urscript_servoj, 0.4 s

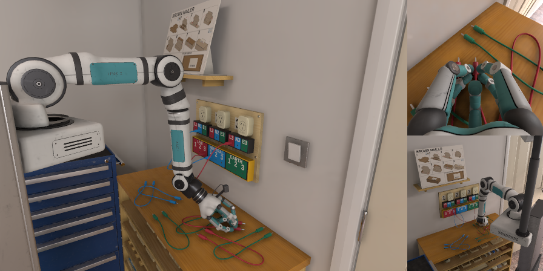R joints 21 79 97 54 -47 140, 518 -331 16, 25 -73 -64, -72 31 -62, 20, tips 0 -18 147, 17 -6 147, 9 11 147, 12 -17 94, -14 -5 147. Torso joints 942. Camera -250 -697 593, 81 53 -26, 55 -84 2
servoj([0.3602, 1.3801, 1.6864, 0.9357, -0.8281, 2.4431])
rq_move(223)
set_thumb([0.000, -0.018, 0.147])
set_index([0.017, -0.006, 0.147])
set_middle([0.009, 0.011, 0.147])
set_ring([0.012, -0.017, 0.094])
set_little([-0.014, -0.005, 0.147])
set_torso([0.942])

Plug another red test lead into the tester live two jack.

servoj([0.3618, 1.3852, 1.6815, 0.9347, -0.8232, 2.4424])
rq_move(234)
set_index([0.018, -0.006, 0.147])
set_middle([-0.003, 0.004, 0.139])
set_little([-0.001, 0.004, 0.138])
